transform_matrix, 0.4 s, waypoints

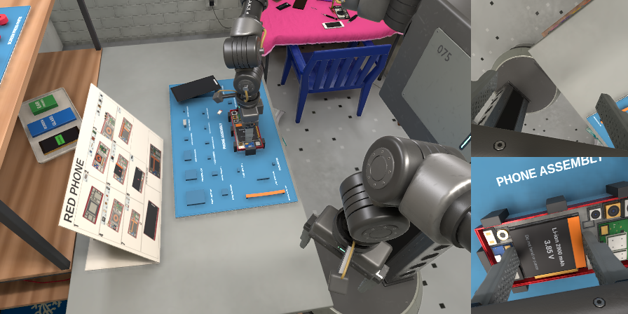R 425 -322 43, 0 0 -100, -8 -100 0, 70. L 402 189 245, 0 0 -100, 59 -81 0, 110. Base. Camera 623 349 836, -14 -58 -80, -97 23 0
right matrix: 0.997 -0.076 -0.004 0.425 -0.076 -0.997 0.003 -0.322 -0.004 -0.003 -1.000 0.043; gripper: 0.070
left matrix: 0.810 0.587 0.001 0.402 0.587 -0.810 0.003 0.189 0.003 -0.002 -1.000 0.245; gripper: 0.110
base: 0.000 0.000 0.000

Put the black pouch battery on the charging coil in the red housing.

right matrix: 0.997 -0.076 0.004 0.425 -0.076 -0.997 0.000 -0.322 0.004 0.000 -1.000 0.045; gripper: 0.074
